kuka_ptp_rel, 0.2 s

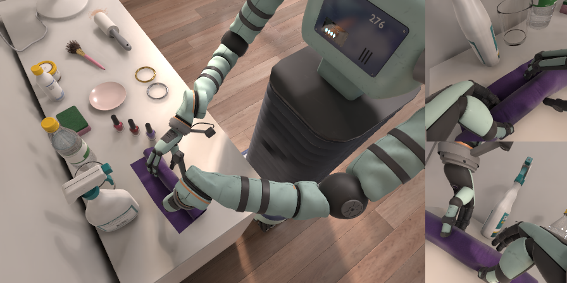R joints 21 17 -27 94 12 -40 52, 554 -80 29, 40 37 -84, 89 5 45, 41, tips 13 12 105, 18 66 106, 3 66 105. L joints 55 12 -37 62 68 -89 80, 551 1 24, -39 -36 -85, -90 -5 44, 30, tips 14 -16 105, 18 -59 106, 3 -58 106. Torso joints 273. Base. Camera 611 224 718, -28 -39 -88, -83 55 2

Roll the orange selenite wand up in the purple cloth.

R: PTP_REL {A1 -0.03, A2 -0.02, A3 -0.01, A4 -0.18, A5 -0.10, A6 0.23, A7 -0.05}
R: GRIP(16.2)
R: SET_thumb({thumb_x 0.0, thumb_y 4.7, thumb_z 0.1})
R: SET_index({index_x 0.0, index_y -7.0, index_z 0.1})
R: SET_middle({middle_x 0.0, middle_y -5.1, middle_z 0.1})
L: PTP_REL {A1 -2.66, A2 1.60, A3 -1.49, A4 6.65, A5 -5.76, A6 2.48, A7 2.03}
L: GRIP(51.3)
L: SET_thumb({thumb_x -0.3, thumb_y 13.4, thumb_z 0.4})
L: SET_index({index_x 0.1, index_y -13.2, index_z 0.2})
L: SET_middle({middle_x -0.1, middle_y -8.8, middle_z -0.1})
